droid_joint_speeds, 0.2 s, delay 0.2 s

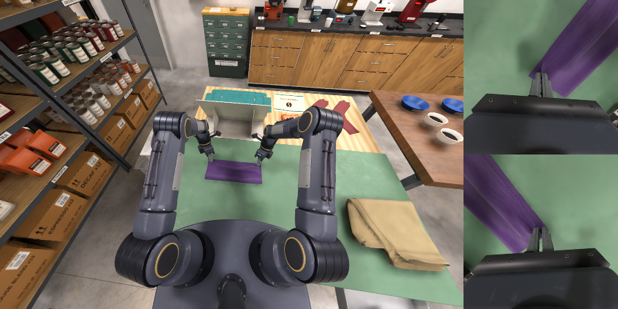R joints 0 65 -7 76 -5 51 -46, 519 -160 821, -20 18 -96, 73 -63 -27, 6. L joints -11 72 -21 65 10 60 -63, 545 126 821, -25 -14 -96, -84 -46 28, 2. Torso joints 587. Base. Head 0 55. Camera 47 0 1589, 57 0 -82, 0 -100 0

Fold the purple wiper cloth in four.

[0.00, 0.01, 0.00, -0.02, 0.00, 0.01, 0.00, 0.87, 0.00, 0.00, 0.00, 0.00, 0.00, 0.00, 0.00, 0.88, 0.000, 0.000, 0.000, 0.00, 0.00, 0.00]
